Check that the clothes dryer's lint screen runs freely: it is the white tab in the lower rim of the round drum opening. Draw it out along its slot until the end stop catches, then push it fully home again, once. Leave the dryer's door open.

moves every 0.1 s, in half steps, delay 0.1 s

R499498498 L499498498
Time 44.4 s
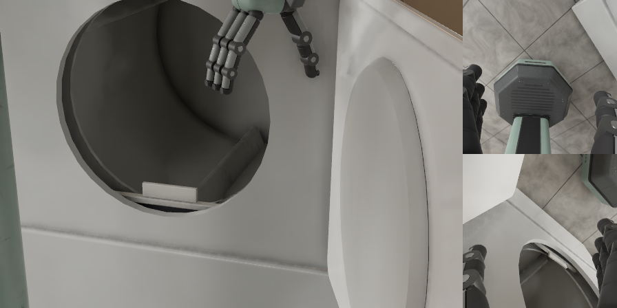C520 R512563503500600500411500454126t500425645i523574647m500574647r477574647e533420484 L371559497500600500589500547126t500576645i523426647m500426647r477426647e347530416

R495500494502498499500t500503500i500496500m500496500r500496500
R488500489503496497500t500507500i500493500m500493500r500493500
R476504483505492496500t500510500i500490500m500490500r500490500
R467512481506488495500t500511500i500490500m500490500r500490500
R455520482508484494500t500509499i500489499m500489499r500489499
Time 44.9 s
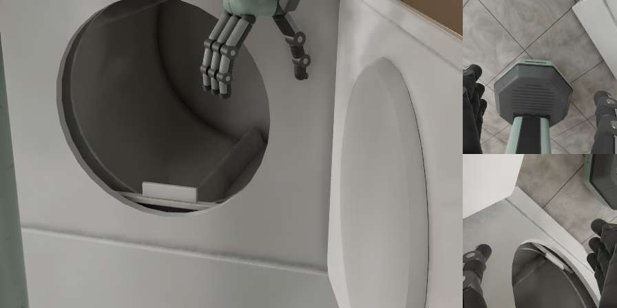C520 R508564501502600502413503450115t500432646i523565647m500565647r477565647e533421484 L371559497500600500589500547126t500576645i523426647m500426647r477426647e347530416

R447528489511482491500t500507500i500489500m500489500r500489500
R443534500511480491500t500506500i500489500m500489500r500489500
R446536510511480491500t500506500i500490500m500490500r500490500
R450538515511480491500t500507500i500489500m500489500r500489500
R454540522511480491500t500508500i500489500m500489500r500489500
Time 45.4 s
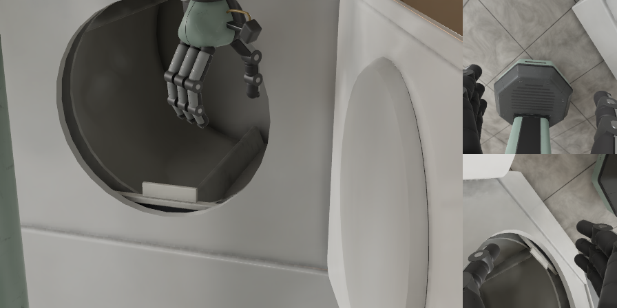C520 R494573501509599513424515436089t500442646i523549647m500549647r477549647e534437489 L371559497500600500589500547126t500576645i523426647m500426647r477426647e347530416

R457540527511480491500t500509499i500495500m500495500r500495500
R461540531512480490500t500510499i500495500m500495500r500495500
R465540533512480490500t500510500i500496500m500496500r500496500
R469540538511480491500t500510500 L500500497
R471540541511480491500i500495500m500495500r500495500
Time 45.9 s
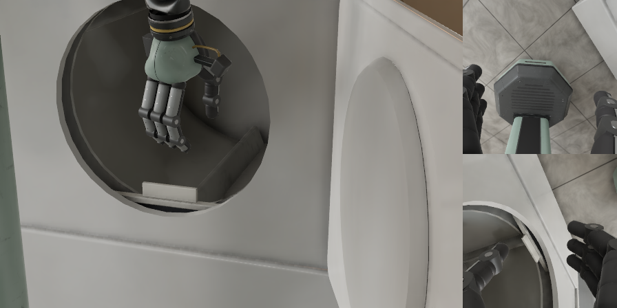C520 R484584510514596525440528425068t500454645i523540647m500540647r477540647e532458492 L371559497500600500589500547126t500576645i523426647m500426647r477426647e347530416

R475540543511482491500t500499500i500499500m500499500r500499500
R480540545512480493500t500501500
R484538547512480493500t500502500
R488538548512480490500
R490538549512480490500
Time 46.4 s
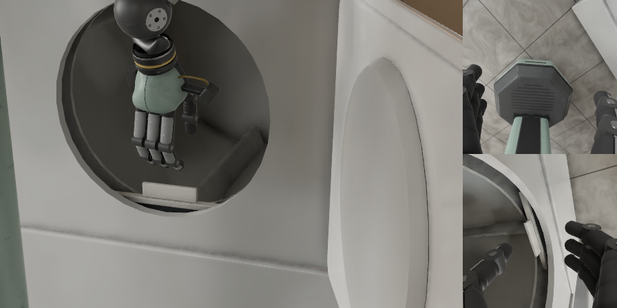C520 R478596523515592537457540419062t500458645i523538647m500538647r477538647e527473492 L371559497500600500589500547126t500576645i523426647m500426647r477426647e347530416

R496534547511482491500 L499498498
R503528542509484492500
R501520533509486495500
R502514522506490498500
R502506512503494497500
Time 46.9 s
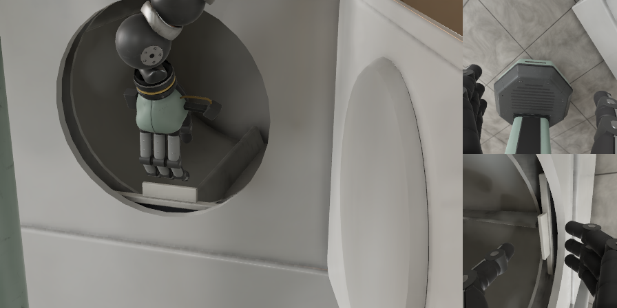C520 R478604535515587547473549417060t500460645i523538647m500538647r477538647e523482493 L371559497500600500589500547126t500576645i523426647m500426647r477426647e347530416

R501500504502498499500
R500498500
hold
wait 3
R499496496
hold
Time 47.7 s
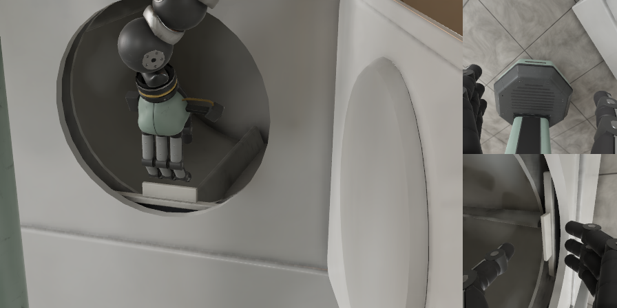C520 R478605536515587548474550417060t500460645i523538647m500538647r477538647e522483493 L371559497500600500589500547126t500576645i523426647m500426647r477426647e347530416

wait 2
L499496498
Re495498504 L499490498e501492502
R499500498e490494503 L500482497e501482502
Re487494500 L500476497e500474500
Re486494498 L499470498e500470500
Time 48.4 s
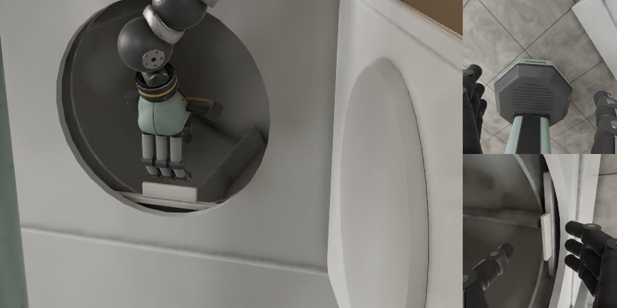C520 R478604536515587548474550417060t500460645i523538647m500538647r477538647e522482494 L371557497500600500589500547126t500576645i523426647m500426647r477426647e347528416

Re485492497 L499464498e501464502
Re482490497 L500460497e501460502
Re482490497 L500462497e501460502
R500498497e482490497 L499462498e501462502
Re482490497 L499462498e501464502
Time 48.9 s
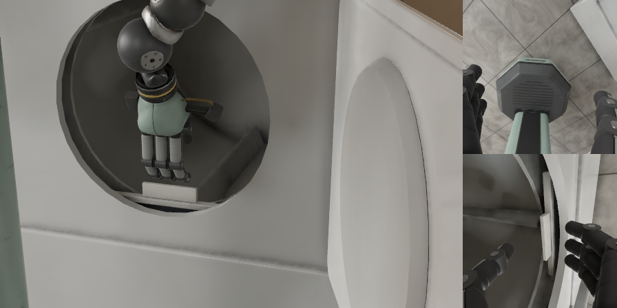C520 R478605536515587548474550417060t500460645i523538647m500538647r477538647e517479493 L371548497500600500589500547126t500576645i523426647m500426647r477426647e347518416

Re482490497 L500466497e501466502
Re485492497 L500472497e501472502
Re490494498 L499480498e501480502
R499496498 L499488498e501488502
hold
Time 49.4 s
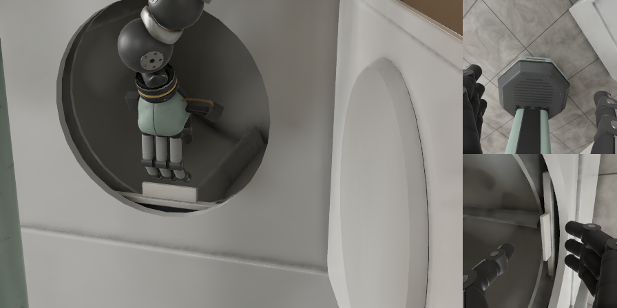C520 R478605536515587548474550417060t500460645i523538647m500538647r477538647e513477492 L371540497500600500589500547126t500576645i523426647m500426647r477426647e347510416

hold
R493508511i500499500m500499500r500499500
R488522523t500504500i500496500m500496500r500496500
R481536531t500505500i500495500m500495500r500495500
R479544532t500505500i500495500m500495500r500495500
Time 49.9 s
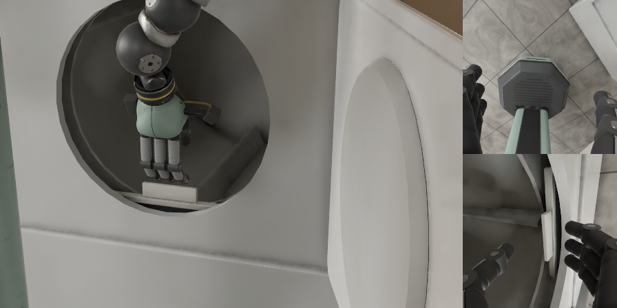C520 R477607538515587548474550417059t500460645i523537647m500537647r477537647e510479492 L371539497500600500589500547126t500576645i523426647m500426647r477426647e347510416

R478546530t500505500i500495500m500495500r500495500
R483544524t500505500i500495500m500495500r500495500
R491538515t500505500i500495500m500495500r500495500
R496530508t500506500i500494500m500494500r500494500
R500520503t500506500i500494500m500494500r500494500
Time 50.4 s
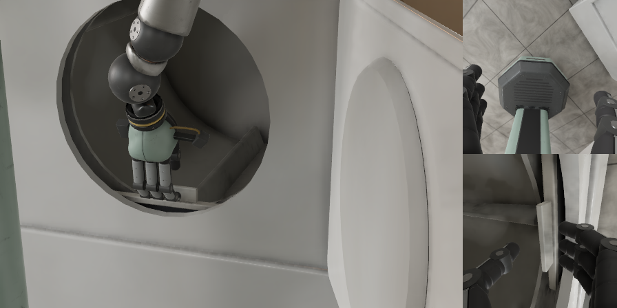C520 R472619546515587548474550417045t500467645i523530647m500530647r477530647e498489492 L371539498500600500589500547126t500576645i523426647m500426647r477426647e347510416

R500512500t500506500i500494500m500494500r500494500
R499508498t500506500i500494500m500494500r500494500
R499504498t500506500i500494500m500494500r500494500
Rt500506500i500494500m500494500r500494500
Rt500506500i500494500m500494500r500494500
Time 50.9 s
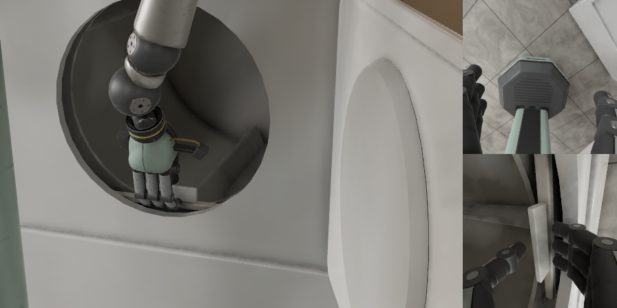C520 R472624546515587548474550417029t500475645i523522647m500522647r477522647e494492491 L371539497500600500589500547126t500576645i523426647m500426647r477426647e347510416

Rt500506500i500494500m500494500r500494500
Rt500506500i500494500m500494500r500494500
Rt500506500i500494500m500494500r500494500
Rt500506500i500499500m500499500r500499500
Rt500503499i500500499m500500499r500500499
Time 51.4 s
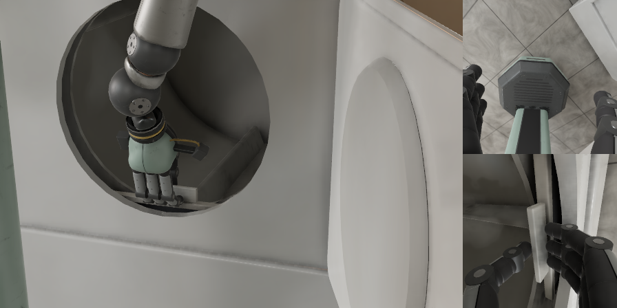C520 R472624546515587548474550417014t500483645i523514647m500514647r477514647e494492491 L371539497500600500589500547126t500576645i523426647m500426647r477426647e347510416

Rt500513495i500492497m500492497r500492497
Rt500524487i500485494m500485494r500485494
R500498500t500532480i500479491m500480491r500480491
Rt500529481i500483492
Rt500530481i500483492r500482492
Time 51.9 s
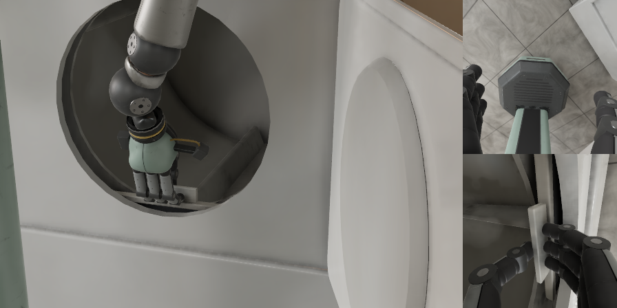C520 R472624546515587547474550417007t500487644i523511646m500511646r477511646e493492491 L371539498500600500589500547126t500576645i523426647m500426647r477426647e347510416

Rm500483493
Ri500483493
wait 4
R500496500
hold
hold
R500486500
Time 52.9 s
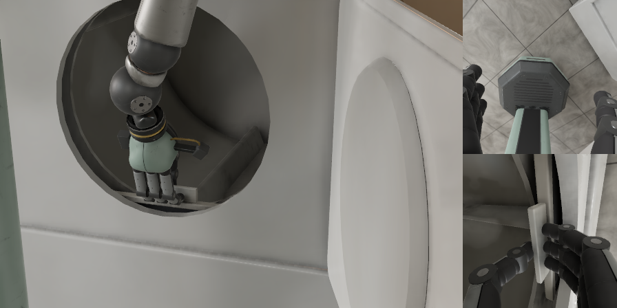C520 R472624546515587546474549417006t500487644i523511646m500511646r477511646e494492491 L371539497500600500589500547126t500576645i523426647m500426647r477426647e347510416

R500474500
R499456498
R499438498
R500420500
R499404498
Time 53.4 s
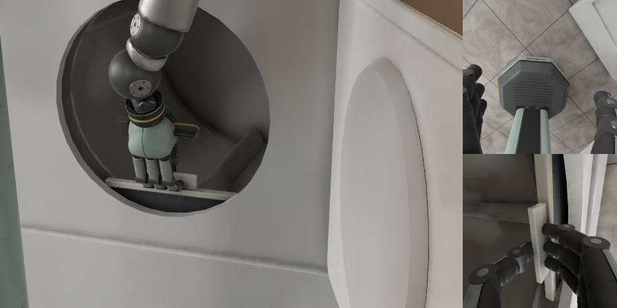C520 R472616546515587546474549417006t500487644i523511646m500511646r477511646e501487493 L371539498500600500589500547126t500576645i523426647m500426647r477426647e347510416

R499400498
R499406498
R499420498
R499436498
R499456498
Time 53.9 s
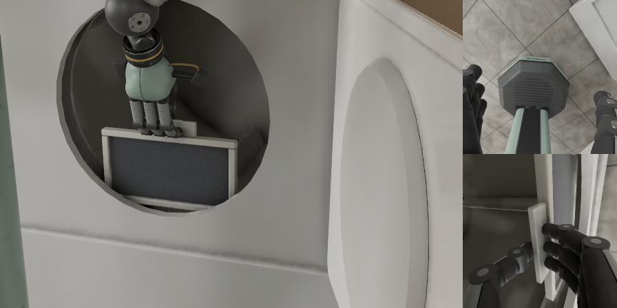C520 R472593546515587546474549417006t500487644i523511646m500511646r477511646e515471495 L371539498500600500589500547126t500576645i523426647m500426647r477426647e347510416

R499468498
R499476498
R499482498
hold
hold
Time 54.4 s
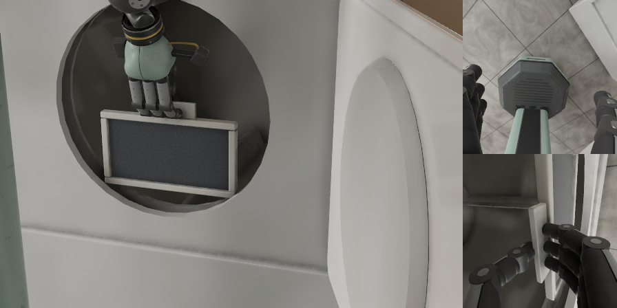C520 R472586546515587546474548416006t500488644i523511646m500511646r477511646e518467496 L371539498500600500589500547126t500576645i523426647m500426647r477426647e347510416

R497496497t500529482i500482492m500482492
R497512497
R499538498
R499568498
R499586498
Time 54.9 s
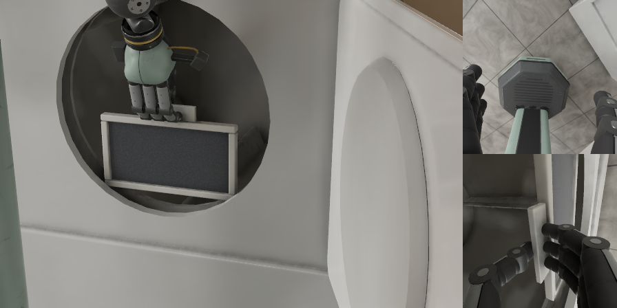C520 R472589546515587547474549417006t500487644i523511646m500511646r477511646e516469496 L371539497500600500589500546126t500576645i523426647m500426647r477426647e347510416

R499590498 L500498500
R499588498
R499584498
R499572498
R499554498
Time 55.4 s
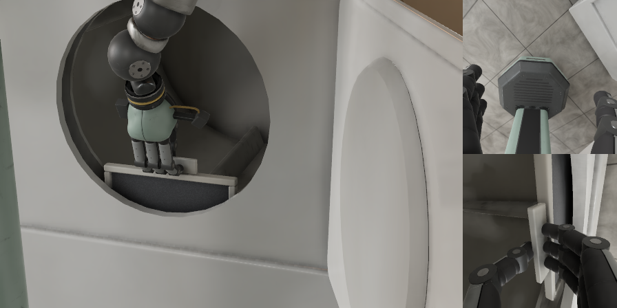C520 R472613546515587547474549417006t500487644i523511646m500511646r477511646e503485493 L371539497500600500589500547126t500576645i523426647m500426647r477426647e347510416

R499540498
R499530498
R499522498
R499514498
R499508498
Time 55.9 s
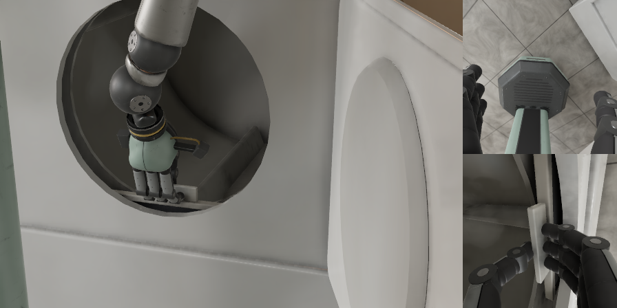C520 R472624546515587547474549417006t500487644i523511646m500511646r477511646e494493491 L371539497500600500589500547126t500576645i523426647m500426647r477426647e347510416

hold
hold
R500508500t500524487i500488495m500488495r500488495
Rt500509497i500496499m500496499r500496499
R500506500t500499500i500501500m500501500r500501500
R500502500
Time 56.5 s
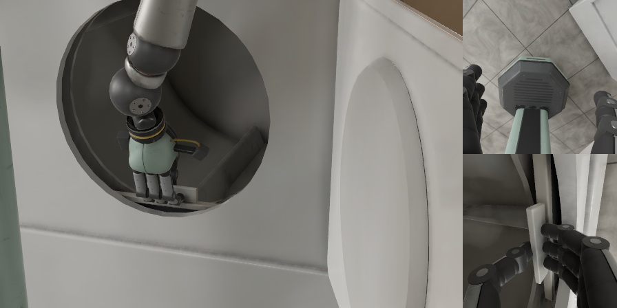C520 R472624546515587547474549417006t500486644i523510646m500510646r477510645e493493490 L371539497500600500589500547126t500576645i523426647m500426647r477426647e348510416

R501498502
R501492502
R502484499t500499499i500502500m500502500r500502500
R500474497i500502500m500502500r500502500
R500460490t500495499i500506500m500506500r500506500
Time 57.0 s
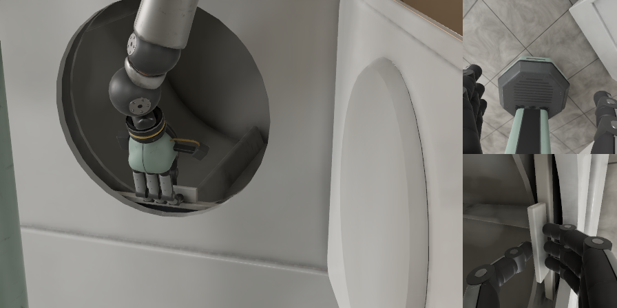C520 R472623546515587548474550417011t500484645i523513646m500513646r477512646e494492491 L371539498500600500589500547126t500576645i523426647m500426647r477426647e347510416

R498450481t500498500i500503500m500503500r500503500
R496440467t500495501i500506501m500506501r500505501
R495432455t500497501i500503501m500503501e555452507
R495430437t500494501i500506501m500506501r500506501
R496434421t500497500i500502500m500502500r500503500
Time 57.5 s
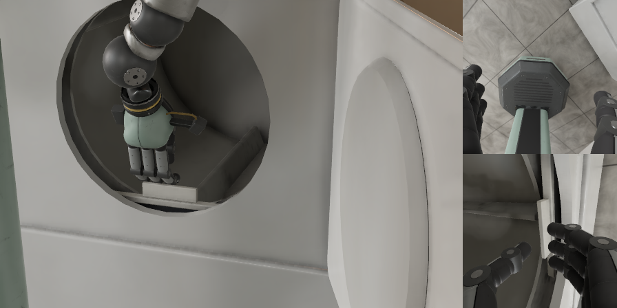C520 R471610540515587548474550417021t500480645i523518647m500518646r477518646e507483492 L371539497500600500589500546126t500576645i523426647m500426647r477426647e347510416

R496444408t500495500i500505500m500505500r500505500
R496454406t500498500i500501500m500501500r500501500
R498462414t500496500i500504500m500504500r500504500
R499470426t500493500i500506500m500506500r500507500
R500478443t500490500i500510500m500510500r500510500
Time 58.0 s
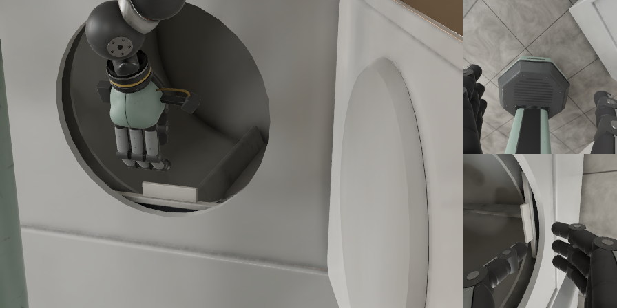C520 R470596517515587548474550417030t500475645i523523647m500522647r477522646e517474490 L371539497500600500589500547126t500576645i523426647m500426647r477426647e347510416

R500486462t500488500i500512500m500512500r500512500
R499492480t500488500i500512500m500512500r500512500
R499498493t500490500i500510500m500510500r500510500
Rt500493500
hold
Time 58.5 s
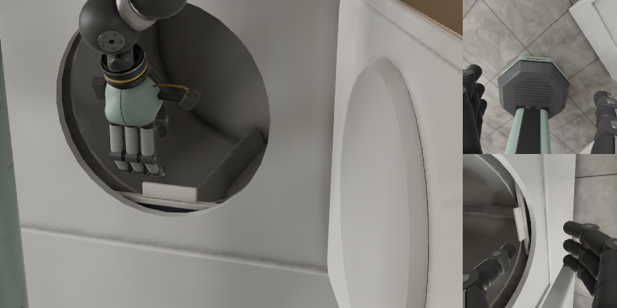C520 R470592509515587548474550417058t500461645i523537647m500537647r477537647e518474489 L371539497500600500589500547126t500576645i523426647m500426647r477426647e347510416

hold
hold
hold
R499500498
hold
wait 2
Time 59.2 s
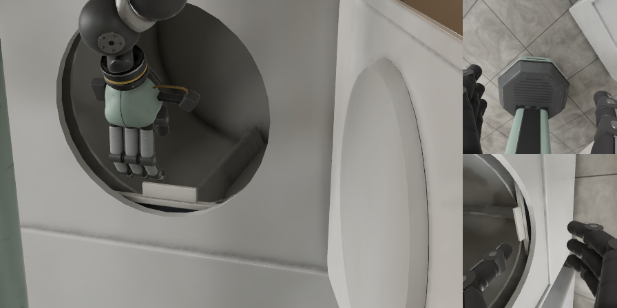C520 R470593509515587548474550417065t500458645i523540647m500540647r477540647e518474489 L371539497500600500589500547126t500576645i523426647m500426647r477426647e347510416

hold
hold
hold
hold
hold
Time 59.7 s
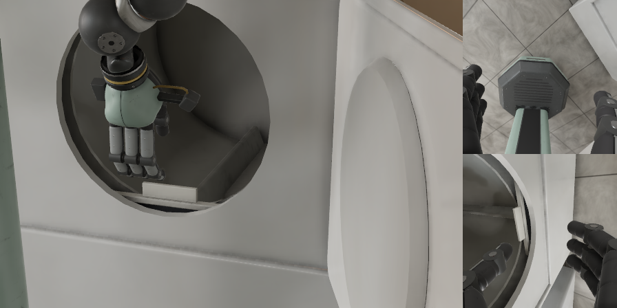C520 R470593509515587548474550417065t500458645i523540647m500540647r477540647e518474489 L371539497500600500589500547126t500576645i523426647m500426647r477426647e347510416

done
